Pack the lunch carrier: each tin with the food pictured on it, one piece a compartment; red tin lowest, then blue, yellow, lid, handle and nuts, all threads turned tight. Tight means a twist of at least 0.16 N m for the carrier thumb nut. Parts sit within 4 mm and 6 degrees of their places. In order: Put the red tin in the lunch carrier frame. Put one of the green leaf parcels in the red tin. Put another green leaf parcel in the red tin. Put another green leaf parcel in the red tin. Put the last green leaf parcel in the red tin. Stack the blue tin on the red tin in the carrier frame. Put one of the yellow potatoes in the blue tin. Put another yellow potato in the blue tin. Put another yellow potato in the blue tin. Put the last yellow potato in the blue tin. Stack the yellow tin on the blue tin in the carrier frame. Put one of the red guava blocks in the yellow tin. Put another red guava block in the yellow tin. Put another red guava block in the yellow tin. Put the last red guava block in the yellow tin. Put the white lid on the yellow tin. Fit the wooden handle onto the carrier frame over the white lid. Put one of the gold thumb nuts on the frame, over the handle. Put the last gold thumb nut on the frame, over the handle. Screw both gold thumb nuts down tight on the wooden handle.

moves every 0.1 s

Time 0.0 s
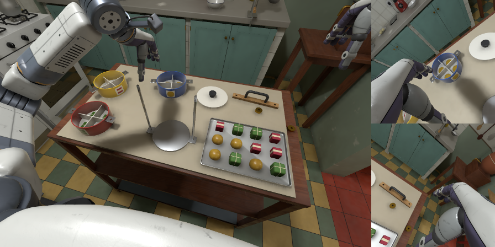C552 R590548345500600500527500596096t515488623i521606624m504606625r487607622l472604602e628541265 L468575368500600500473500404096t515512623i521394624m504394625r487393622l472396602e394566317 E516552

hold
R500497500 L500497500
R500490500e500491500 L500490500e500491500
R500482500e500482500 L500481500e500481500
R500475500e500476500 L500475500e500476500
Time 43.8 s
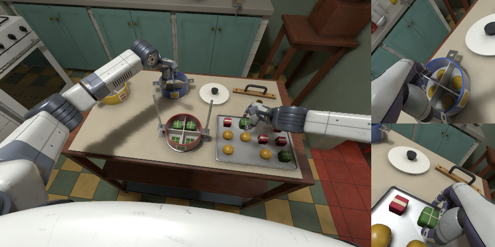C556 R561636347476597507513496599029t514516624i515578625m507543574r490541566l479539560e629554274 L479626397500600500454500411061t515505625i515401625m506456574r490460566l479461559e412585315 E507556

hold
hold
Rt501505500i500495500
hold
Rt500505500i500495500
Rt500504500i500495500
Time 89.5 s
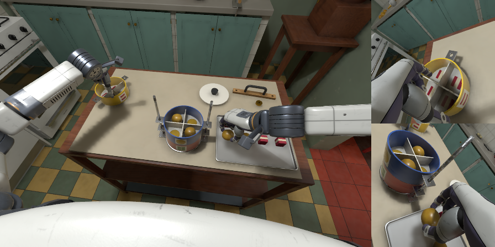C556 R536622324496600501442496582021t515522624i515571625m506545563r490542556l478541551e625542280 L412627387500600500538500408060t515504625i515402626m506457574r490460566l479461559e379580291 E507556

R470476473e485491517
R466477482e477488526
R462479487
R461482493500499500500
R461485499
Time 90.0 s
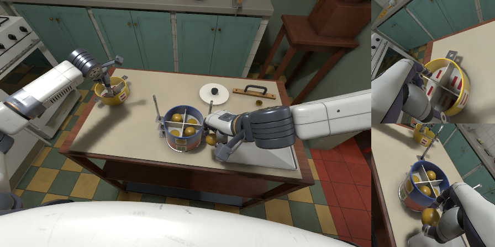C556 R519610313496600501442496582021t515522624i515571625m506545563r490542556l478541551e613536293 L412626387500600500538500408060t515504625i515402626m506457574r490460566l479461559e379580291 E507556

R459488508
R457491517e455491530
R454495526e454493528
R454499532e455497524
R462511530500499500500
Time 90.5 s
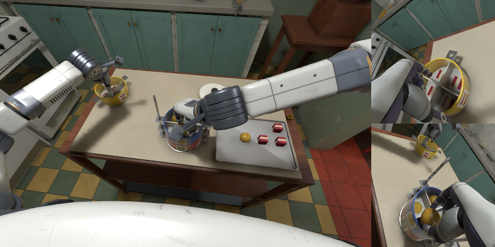C556 R495606322496600501442497581021t515522624i515571625m506545563r490542556l478541551e591533307 L412626387500600500538500408060t515504625i515402626m506457574r490460566l479461559e380580291 E507556

R473522524
R486531513
R496534504
R501529500e496520503
R501520500
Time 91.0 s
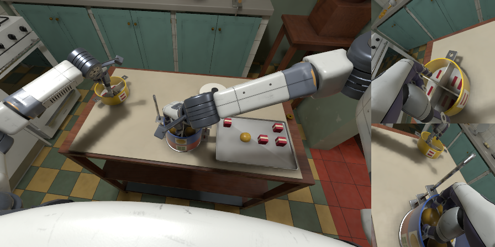C556 R488619328496600501441497581021t515522624i515571625m506545563r490542556l478541551e583543312 L412626387500600500538500408060t515504625i515402626m506457574r490460566l479461559e379580291 E507556

R500511500
R500506500t501507499i501494499
Rt500502500i500498500
Rt500499500i500501500
Rt500498500i500502500
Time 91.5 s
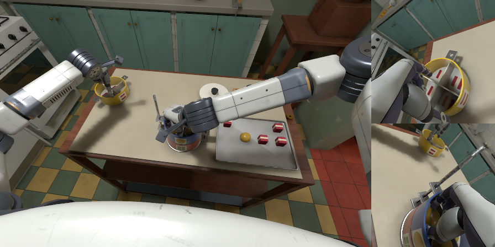C556 R488622328496600501441496581022t515521625i515572625m506545563r490542556l478541551e583545312 L412626387500600500538500408060t515504625i515402626m506457574r490460566l479461559e379580291 E507556

Ri500501500
hold
hold
R500499500
R500497500
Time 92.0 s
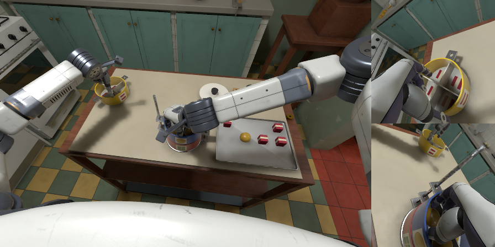C556 R488622328496600501441496581023t515520624i515573625m506545563r490542556l478541551e583545312 L412626387500600500538500408060t515504625i515402626m506457574r490460566l479461559e379580291 E507556

R500492500
R500488500t500499500m500500501
R500486500m500499505r500498503l500499501
R500487500m500498507r500498506l501498505
R500491500i500501500m500498508l500499504
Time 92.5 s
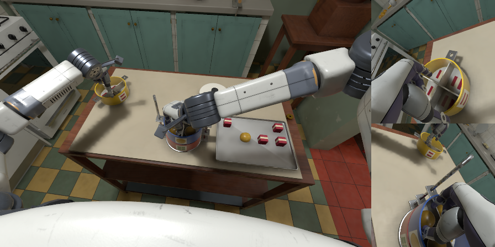C556 R488617328496600501441496581024t515519624i515573625m506543567r490540559l478540552e583542312 L412626387500600500538500408060t515504625i515402626m506457574r490460566l479461559e379580291 E507556

Rm500500506l501499506
Rm500501504r500500502
Rr500500502l501499504
Rm500500502r500500502l500500502
R501495499m500500501r500500502
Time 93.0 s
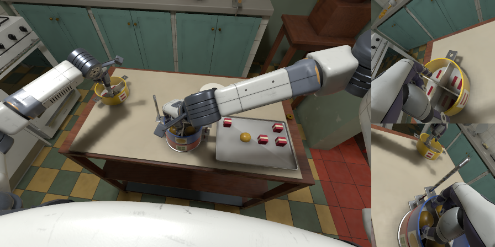C556 R488616328496600501441497581024t515519624i515574625m506543574r490540564l479539559e583541312 L412626387500600500538500408060t515504625i515402626m506457574r490460566l479461559e379580291 E507556

R502485498r500500502
R511481489499500502500e516485492
R524487474497499503500
R537496463496498505500t500499500i499501500
R544500461495498506500
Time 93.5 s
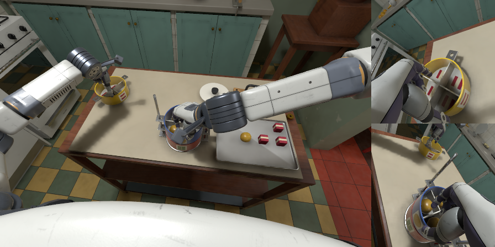C556 R499609317491600498440496580025t515519624i515575625m506543574r490540566l479539559e595537306 L412626387500600500538500408060t515504625i515402626m506457574r490460566l479461559e380580291 E507556

R544504467495498506500i500502500e553506466
R540505478496498504500t500499500i500501500
R539508489496498504500t500499500i500501500
R541513498496498504500
R543516505496499504500t500499500i500501500
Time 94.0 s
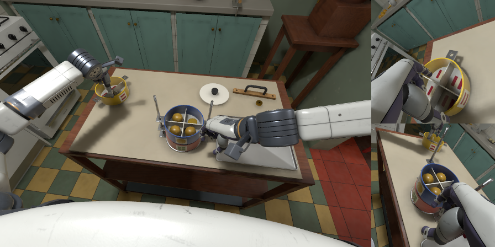C556 R520614309483598490438497578027t515518624i515576625m506543574r490540566l479539559e620541287 L412627387500600500538500408060t515504625i515402626m506457574r490460566l479461559e380580291 E507556

R538516510496499504500
R536516514496499504500t500498500i500501500
R538517520496498504500i500501500e515501474
R541516524496498504500i500501500e514507475
R542514526496498504500i500501500e512513478
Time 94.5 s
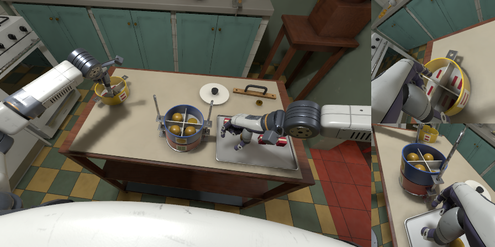C556 R537621317477596483436498577029t515516624i515577625m506543574r490540566l479539559e631542271 L412626387500600500538500408060t515504625i515402626m506457574r490460566l479461559e380580291 E507556

R543511526496498504500t500499500i500502500e511518479
R544510528496498504500
R543510527496498505500i500501500
R532512521497498504500
R518514512498499502500
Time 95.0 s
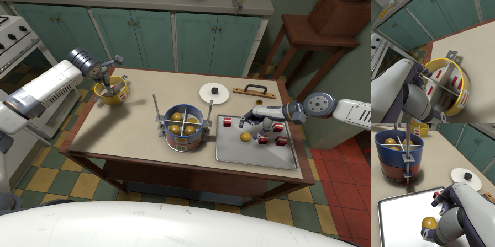C556 R558627330470592476434498575031t514515624i515579625m506543574r490540566l479539559e634551264 L412625387500600500538500408060t515504625i515402626m506457574r490460566l479461559e379580291 E507556

R507510505
R502504501500500500500
hold
hold
R500501500
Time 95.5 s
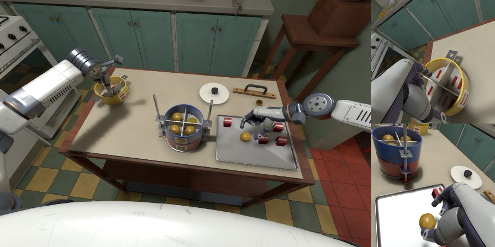C556 R559629331470592476434498575031t514515624i515579625m506543574r490540566l479539559e634553265 L412626387500600500538500408060t515504625i515402626m506457574r490460566l479461559e379580291 E507556

R500507501
R500515500
R499519500
R499517500
R500511500
